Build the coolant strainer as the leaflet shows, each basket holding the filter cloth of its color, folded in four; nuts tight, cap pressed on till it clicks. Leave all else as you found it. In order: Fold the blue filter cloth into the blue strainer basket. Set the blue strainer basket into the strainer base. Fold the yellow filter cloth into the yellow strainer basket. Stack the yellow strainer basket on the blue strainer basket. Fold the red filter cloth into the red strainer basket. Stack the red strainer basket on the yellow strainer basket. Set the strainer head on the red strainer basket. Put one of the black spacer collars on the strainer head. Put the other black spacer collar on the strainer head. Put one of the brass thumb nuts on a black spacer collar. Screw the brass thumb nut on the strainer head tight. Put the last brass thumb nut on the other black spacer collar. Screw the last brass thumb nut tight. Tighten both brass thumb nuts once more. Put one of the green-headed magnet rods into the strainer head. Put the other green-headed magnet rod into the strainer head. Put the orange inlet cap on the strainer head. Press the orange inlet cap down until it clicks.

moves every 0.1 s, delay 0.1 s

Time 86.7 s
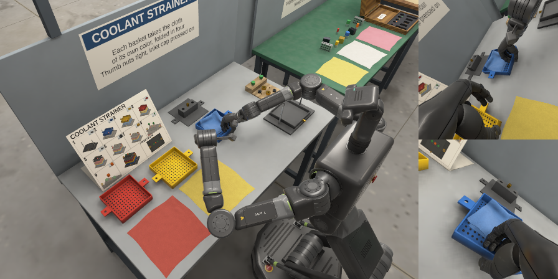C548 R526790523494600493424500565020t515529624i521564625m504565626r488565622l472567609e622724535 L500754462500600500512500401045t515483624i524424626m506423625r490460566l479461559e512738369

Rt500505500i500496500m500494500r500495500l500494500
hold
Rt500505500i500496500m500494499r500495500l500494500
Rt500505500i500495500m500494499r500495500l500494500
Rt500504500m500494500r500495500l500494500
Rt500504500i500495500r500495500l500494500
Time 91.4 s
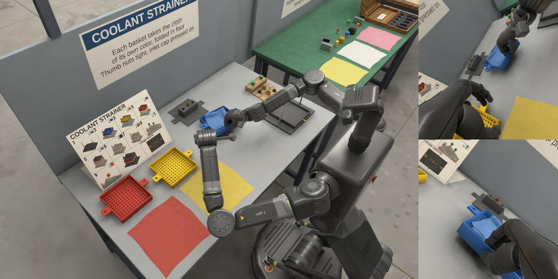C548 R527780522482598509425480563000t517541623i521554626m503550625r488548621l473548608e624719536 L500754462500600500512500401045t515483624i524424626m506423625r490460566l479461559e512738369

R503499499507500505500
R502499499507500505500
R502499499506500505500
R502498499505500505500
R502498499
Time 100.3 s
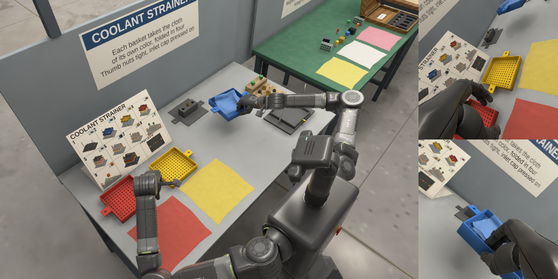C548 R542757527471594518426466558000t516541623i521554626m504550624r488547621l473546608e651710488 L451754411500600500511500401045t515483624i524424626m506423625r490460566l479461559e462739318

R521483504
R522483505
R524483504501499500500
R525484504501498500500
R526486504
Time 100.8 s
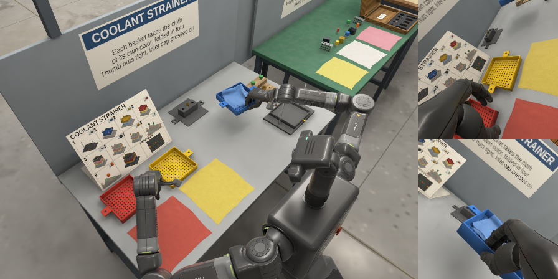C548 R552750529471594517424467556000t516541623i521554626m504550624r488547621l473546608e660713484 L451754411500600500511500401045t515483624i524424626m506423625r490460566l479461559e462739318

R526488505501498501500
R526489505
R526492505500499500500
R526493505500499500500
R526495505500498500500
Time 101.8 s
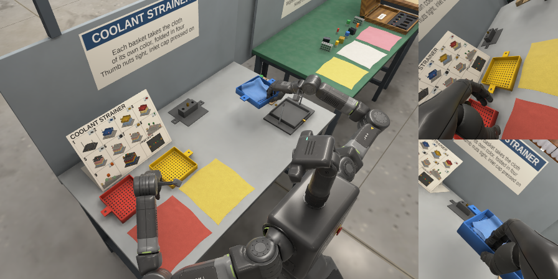C548 R578743535470594516421466552000t516541623i521554626m504550624r488547621l473546608e675725473 L451754411500600500511500401045t515483624i524424626m506423625r490460566l479461559e462739318

R528496506
R528497505501499500500
R528497505501498500500e506512492
R527497505i497464476m501486491r500499500e505512493
R526497505500498501500e504513493
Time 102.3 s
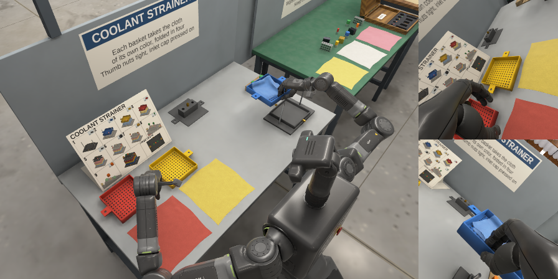C548 R592743538470594515420466549000t516541623i521554626m504550624r488547621l473546608e679731469 L451754411500600500511500401045t515483624i524424626m506423625r490460566l479461559e462739318

R526497504
R525497504500498500500m500487493r501498499
R524498503
R523497503501498500500
R523498503
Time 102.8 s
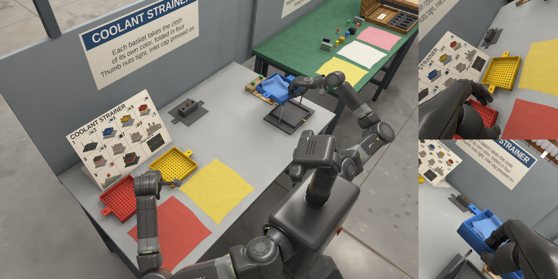C548 R605742540469594514418467547000t516541623i521554626m505550625r488547621l473546608e681735466 L451754411500600500511500401045t515483624i524424626m506423625r490460566l479461559e462738318

R523497504m501486491
R521498503500499500500
R521499502
R522500502501499500500
R523501502501499500500
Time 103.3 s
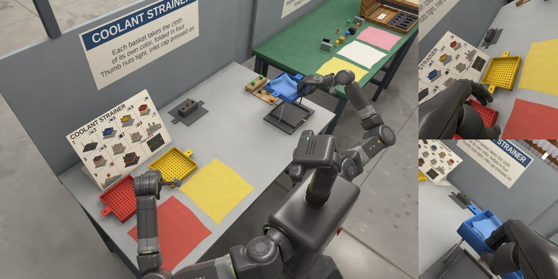C548 R616742542469594513418466546000t516541623i521554626m504550625r488547621l473546608e682737464 L451754411500600500511500401045t515483624i524424626m506423625r490460566l479461559e462738318

R523501501
R521503501500499500500
R518504501
R512505501e500506498
R507506500
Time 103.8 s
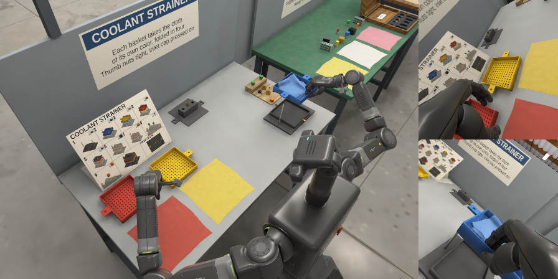C548 R627744543469594513417466544000t516541623i521554626m504550625r488547621l473546608e683739462 L451754411500600500511500401045t515483624i524424626m506423625r490460566l479461559e462738318

R502508499
R501511499
R500515499
R499516499
R499510499
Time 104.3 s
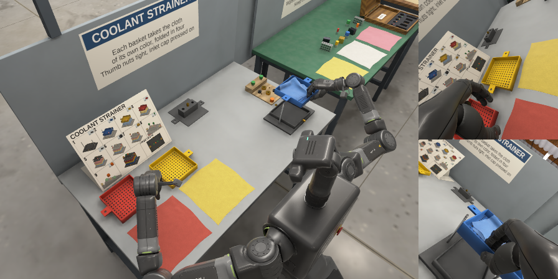C548 R630750544469594513417467544000t516541623i521554626m504550625r488547621l473546608e683742461 L451754411500600500511500401045t515483624i524424626m506423625r490460566l479461559e462738318

R499503499
hold
hold
hold
R499498499
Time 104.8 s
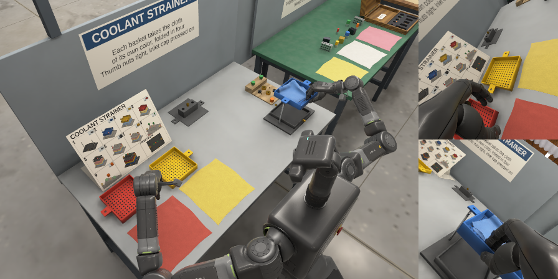C548 R630753544469594513417467544000t516541623i521554626m504550625r488547621l473546608e684742460 L451754411500600500511500401045t515483624i524424626m506423625r490460566l479461559e462738318

R498498498
hold
hold
R499498499
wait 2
R499499499501499501500
R499500499
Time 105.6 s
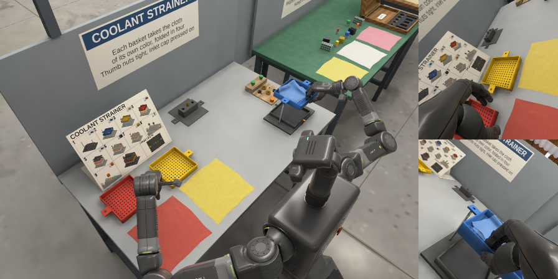C548 R629753543469594513417467544000t516541623i521554626m504550625r488547621l473546608e684742460 L451754411500600500511500401045t515483624i524424626m506423625r490460566l479461559e462738318

R499501499
R498501499502499500500
R498501499
R499501499
R499500499
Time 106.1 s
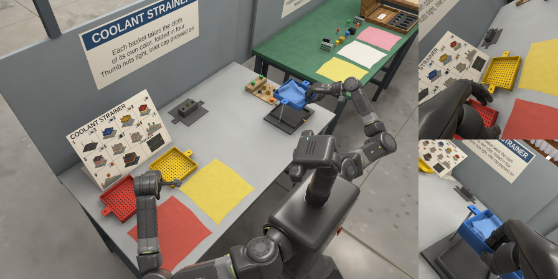C548 R629754543468594514416466542000t516541623i521554626m504550625r488547621l473546608e684743459 L451754411500600500511500401045t515483624i524424626m506423625r490460566l479461559e462738318

hold
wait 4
R500499499
hold
R500500500
R499501500
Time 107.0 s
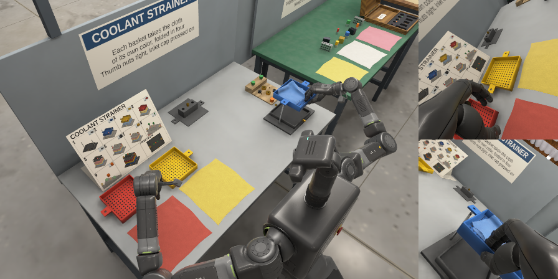C548 R629755543468594514416466542000t516541623i521554626m504550625r488547621l473546608e684743459 L451754411500600500511500401045t515483624i524424626m506423625r490460566l479461559e462738318

R499503499
R499504499
R500504499
R500504499
R500503499
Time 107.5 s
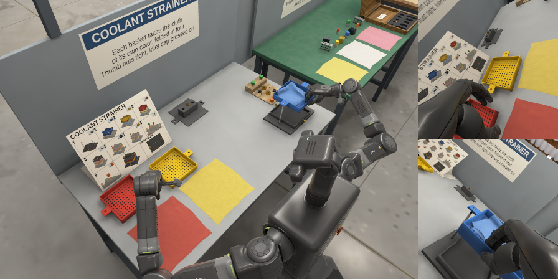C548 R629757543468594514416466542000t516541623i521554626m504550625r488547621l473546608e684744459 L451754411500600500511500401045t515483624i524424626m506423625r490460566l479461559e462738318

R499501499
hold
hold
R499502499e498505501
R499505499
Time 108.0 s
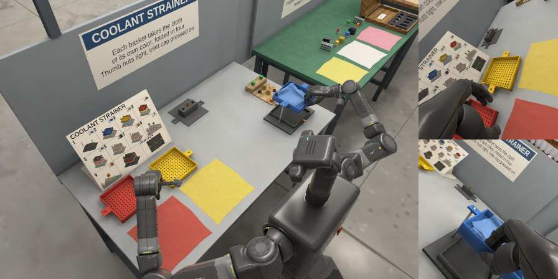C548 R629759543468594514416466542000t516541623i521554626m504550625r488547621l473546608e684744458 L451754411500600500511500401045t515483624i524424626m506423625r490460566l479461559e462738318

R500507499
R500507499
R500508499
R499509499
R499510499
